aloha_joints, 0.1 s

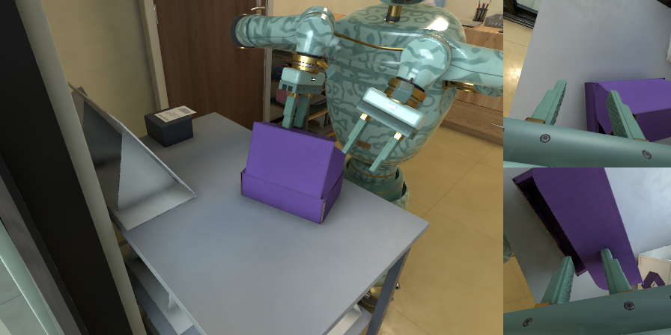R joints 118 17 -83 96 127 -119 31, 547 -29 188, 28 0 -96, 96 -3 28, 36. L joints 122 47 -92 108 111 -86 87, 595 169 194, 46 -21 -86, -8 -98 20, 54. Torso joints 190. Base. Camera 1149 375 534, -62 -55 -55, -67 75 0
[2.138, 0.821, -1.599, 1.891, 1.930, -1.506, 1.525, 0.49, 2.052, 0.291, -1.442, 1.667, 2.221, -2.084, 0.537, 0.33, 0.190, 0.000, 0.000, 0.000]

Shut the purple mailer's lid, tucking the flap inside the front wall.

[2.098, 0.663, -1.606, 1.533, 2.201, -1.606, 1.328, 0.76, 2.035, 0.297, -1.451, 1.693, 2.209, -2.071, 0.548, 0.32, 0.190, 0.000, 0.000, 0.000]
